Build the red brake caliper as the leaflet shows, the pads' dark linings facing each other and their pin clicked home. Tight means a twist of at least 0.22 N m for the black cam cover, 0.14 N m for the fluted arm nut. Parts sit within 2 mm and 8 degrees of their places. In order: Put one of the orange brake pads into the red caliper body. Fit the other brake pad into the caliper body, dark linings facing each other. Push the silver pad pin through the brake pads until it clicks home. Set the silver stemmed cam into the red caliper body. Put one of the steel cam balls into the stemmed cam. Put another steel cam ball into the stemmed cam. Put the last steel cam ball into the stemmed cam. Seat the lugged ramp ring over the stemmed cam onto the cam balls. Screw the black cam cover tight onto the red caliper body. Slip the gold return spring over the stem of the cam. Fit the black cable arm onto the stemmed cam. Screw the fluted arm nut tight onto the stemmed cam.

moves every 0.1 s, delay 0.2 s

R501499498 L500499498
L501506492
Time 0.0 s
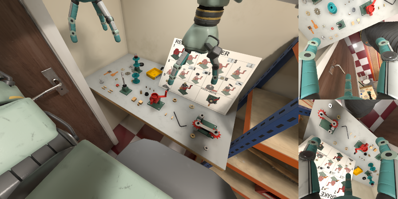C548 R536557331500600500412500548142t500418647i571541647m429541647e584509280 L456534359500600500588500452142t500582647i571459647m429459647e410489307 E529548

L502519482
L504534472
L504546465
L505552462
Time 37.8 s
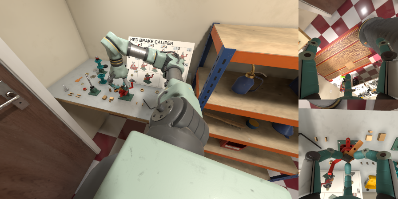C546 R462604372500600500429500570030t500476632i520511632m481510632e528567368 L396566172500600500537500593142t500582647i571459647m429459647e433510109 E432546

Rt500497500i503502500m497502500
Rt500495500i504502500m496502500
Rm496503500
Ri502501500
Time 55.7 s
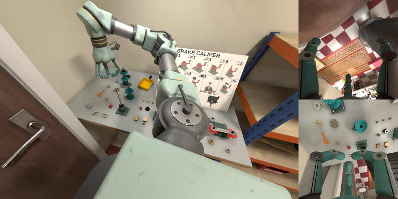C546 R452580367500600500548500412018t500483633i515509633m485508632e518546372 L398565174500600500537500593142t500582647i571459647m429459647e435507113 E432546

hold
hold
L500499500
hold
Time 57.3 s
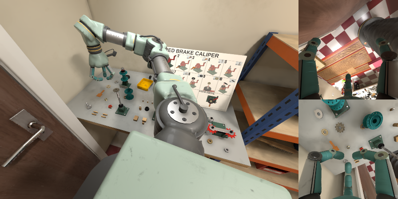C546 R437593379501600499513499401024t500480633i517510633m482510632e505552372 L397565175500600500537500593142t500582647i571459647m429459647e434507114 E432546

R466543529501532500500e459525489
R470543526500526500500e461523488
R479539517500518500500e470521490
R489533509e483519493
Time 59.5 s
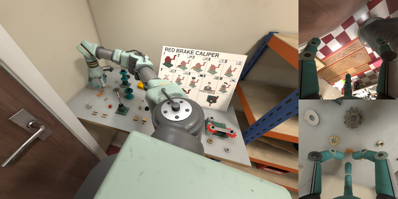C546 R423616391500600500469500405024t500480633i517510633m482510632e490564368 L397565175500600500537500593142t500582647i571459647m429459647e434507114 E432546

R501522498
R500522498
R500519499500499500500
R500515499
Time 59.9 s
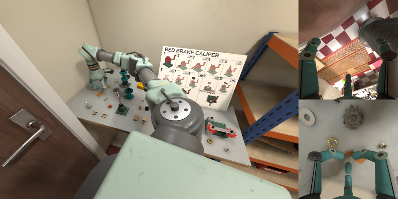C546 R423621391500600500469500405024t500480633i517510633m482510632e490567367 L397565175500600500537500593142t500582647i571459647m429459647e434507114 E432546

R501509499
hold
hold
hold
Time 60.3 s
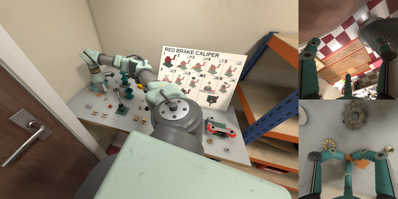C546 R423625391500600500470500405024t500480633i517510633m482510632e489569367 L397565175500600500537500593142t500582647i571459647m429459647e434507114 E432546

hold
hold
Rt500506500i496498500m504498500
hold
Rt500505500i495497500m504498500
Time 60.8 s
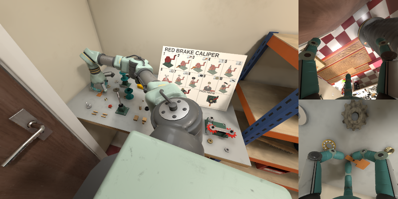C546 R423625391500600500470500405024t500480633i517510633m482510632e490569367 L397565175500600500537500593142t500582647i571459647m429459647e434507114 E432546

Rt500504500i495497500m504497500
Rt500504500i495497500m504497500
Rt500504500i495497500m504497500
Rt500500499i498499499m501500499
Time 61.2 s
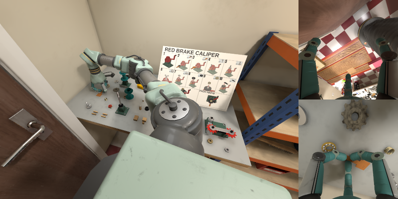C546 R423626391500600500470500405011t500487633i511506633m487507633e490569367 L397565175500600500537500593142t500582647i571459647m429459647e434507114 E432546

Rt500502497i496498496m504498496
Rt500503497i495498496m505498496
Ri496498497
hold
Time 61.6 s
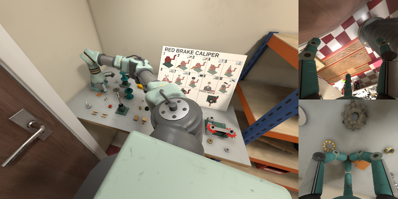C546 R423626391500600500470500405009t500488632i510505633m488506632e490569367 L397565175500600500537500593142t500582647i571459647m429459647e434507114 E432546

hold
R501492500
R502485499
R505474498
R511467495500501500500
R520457491500502500500
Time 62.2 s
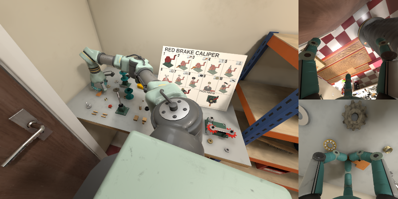C546 R423623391500600500470500405009t500488632i510506633m488507632e490568367 L397565175500600500537500593142t500582647i571459647m429459647e434507114 E432546

R530452488500503500500
R537447485500503500500
R541447484500503500500
R542446483500504500500
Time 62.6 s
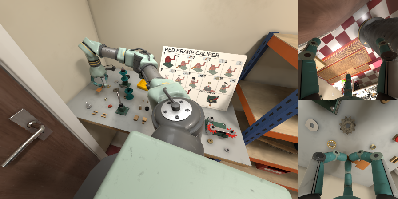C546 R431609388500600500468500405009t500488632i510506633m488507632e499561370 L397565175500600500537500593142t500582647i571459647m429459647e434507114 E432546

R542447482500504500500
R542447482499504500500
R542450482499504499500e533472501
R539456484e530474500
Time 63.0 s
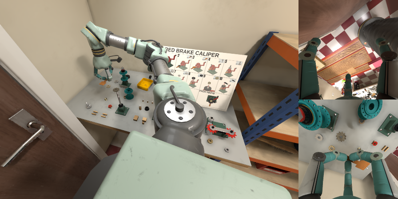C546 R443592383499600501464500407009t500488632i510506633m488507632e511553373 L397565175500600500537500593142t500582647i571459647m429459647e434507114 E432546

R534464486e526478499
R524477490500501500500e517486499
R514487494500501500500
hold
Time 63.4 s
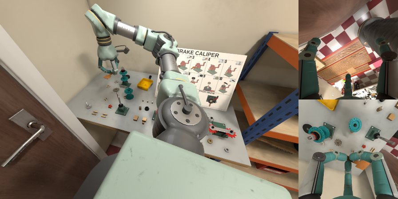C546 R454580379500600500461500408009t500488632i510506633m488507632e520546373 L397565175500600500537500593142t500582647i571459647m429459647e434507114 E432546

hold
hold
hold
Rt500502499i495499497 B497501500
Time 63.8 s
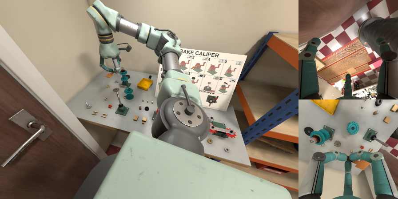C546 R456579378500600500461500408009t500488632i510506633m488507632e521545372 L397565175500600500537500593142t500582647i571459647m429459647e434507114 E432546

B489504500
R501498499 B476507500
B463511501
B452515501
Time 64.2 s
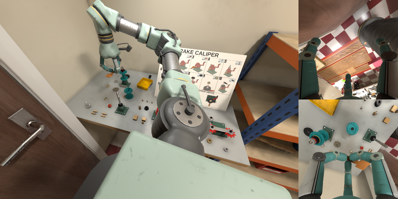C546 R456580378501600500461500408009t500488632i510506633m488507632e524545371 L398565174500600499537501593142t500582647i571459647m429459647e436507112 E432546

B443518501
B437520501
B434521501
B435521501
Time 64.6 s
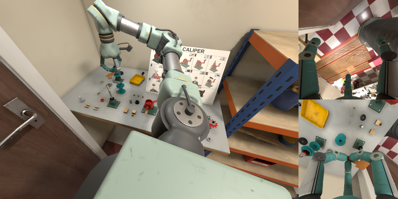C546 R456579378500600500461500408009t500488632i510506633m488507632e522545372 L398565174500600500537500593142t500582647i571459647m429459647e434507113 E432546

B438519501
B443518501
B451517500
B462514500
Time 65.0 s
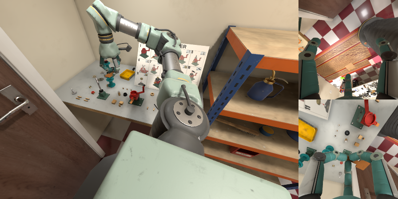C546 R456580378500600500461500408009t500488632i510506633m488507632e519545373 L397565174500600500537501593142t500582647i571459647m429459647e432507114 E432546

B474510501
B487505501
R493503500
hold
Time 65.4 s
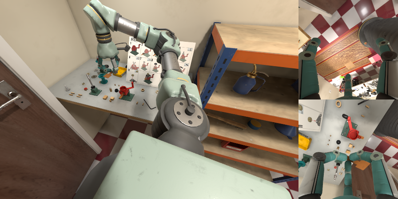C546 R453579375499600501461500408009t500488632i510506633m488507632e516545371 L395565172499600500537500593142t500582647i571459647m429459647e431509111 E432546

hold
hold
hold
hold
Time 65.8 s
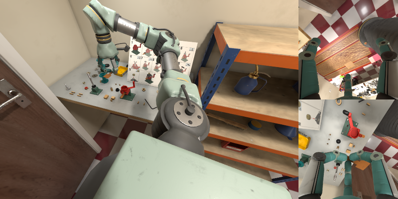C546 R454580375500600500461500408009t500488632i510506633m488507632e519545368 L396565172500600499537501593142t500582647i571459647m429459647e433509108 E432546

hold
hold
hold
hold
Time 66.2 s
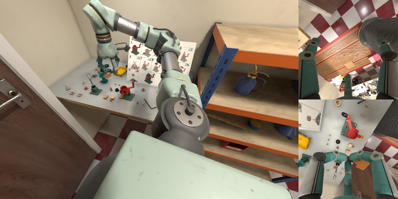C546 R454579375500600500461500408009t500488632i510506633m488507632e518545369 L396565172500600500537500593142t500582647i571459647m429459647e433509109 E432546

hold
hold
hold
R502503491500483500500 L501501498
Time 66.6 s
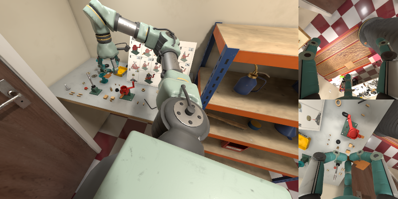C546 R454579375500600500461500408009t500488632i510506633m488507632e518545369 L396565172500600500537500593142t500582647i571459647m429459647e433509109 E432546

R502506483500466500500
R503510477500449500500
R503512475500441500500
R503513476500438500500
